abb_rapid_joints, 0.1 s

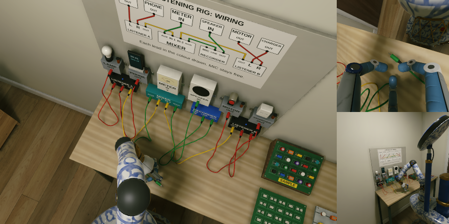R joints 1 26 30 124 139 -66 161, 366 18 39, -13 -54 -83, 22 80 -56, 26, tips 0 -21 133, 18 11 133, -18 11 133. Torso joints 460. Base. Camera 199 -93 1282, 35 13 -93, 38 -92 1
MoveAbsJ [1.2,25.5,29.6,123.8,139.5,-66.3,161.1], vmax, fine, tool0;
g_MoveTo 25.7;
Set_thumb [0.0,-20.7,132.5];
Set_index [18.3,10.5,132.6];
Set_middle [-17.9,10.5,132.6];
Set_torso [460.3];
Set_base [0.0,0.0,0.0];

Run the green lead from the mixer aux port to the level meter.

MoveAbsJ [1.3,25.4,29.6,124.0,139.4,-66.1,161.1], vmax, fine, tool0;
g_MoveTo 25.6;
Set_thumb [0.0,-20.7,132.4];
Set_index [18.3,10.5,132.5];
Set_middle [-17.9,10.5,132.5];
Set_base [0.1,0.0,0.0];
